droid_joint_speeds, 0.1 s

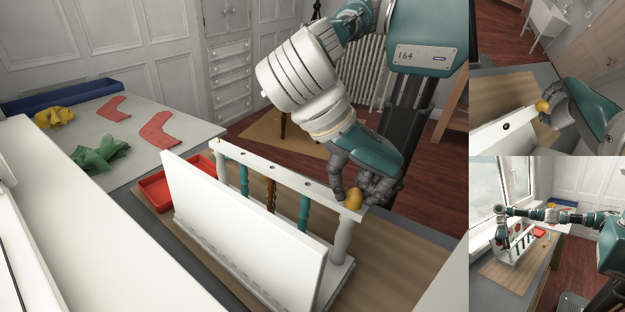R joints 82 -1 -58 30 96 -102 -93, 620 63 211, -1 1 -100, -58 81 1, 27, tips 14 27 124, 24 70 126, 6 68 124, -10 42 56, -22 42 51. Torso joints 713. Base. Camera 952 134 484, -59 -59 -55, -68 73 -5

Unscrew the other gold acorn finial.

[-0.28, 0.57, -0.01, 1.19, -0.03, 0.70, 1.39, 0.69, 0.009, -0.013, 0.010, 0.000, 0.000, 0.000, 0.000, 0.008, 0.010, 0.000, 0.000, 0.030, 0.003, -0.012, 0.045, 0.000, 0.000, 0.000, 0.00]
